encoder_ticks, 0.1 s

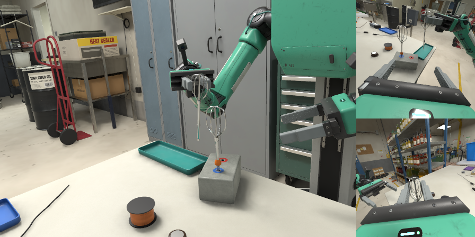R joints 36 12 -30 97 -107 38 -37, 686 47 223, 48 88 1, 88 -48 3, 31. L joints 23 57 -29 113 -83 35 -38, 595 215 134, 52 -79 -31, -83 -55 0, 108. Torso joints 591. Camera 1069 521 329, -53 -79 -29, -81 58 -9
2460,2182,1707,3152,830,2484,1628,31,2312,2692,1715,3337,1102,2442,1619,108,591

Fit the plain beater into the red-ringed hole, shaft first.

2404,2122,1715,3165,841,2371,1561,0,2312,2692,1715,3336,1103,2442,1618,108,591
